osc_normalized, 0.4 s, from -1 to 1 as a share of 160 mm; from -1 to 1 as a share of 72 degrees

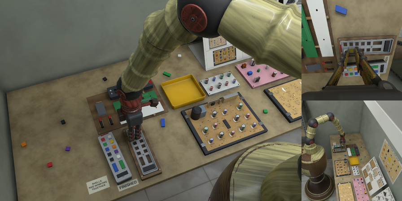R 498 -232 56, 0 0 -100, -55 83 0, 23. Base. Camera 342 260 957, 11 -59 -80, -98 -21 2

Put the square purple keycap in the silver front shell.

[-0.008, 0.003, 0.316, 0.000, 0.000, 0.000, 0.66, 0.000, 0.000, 0.000]
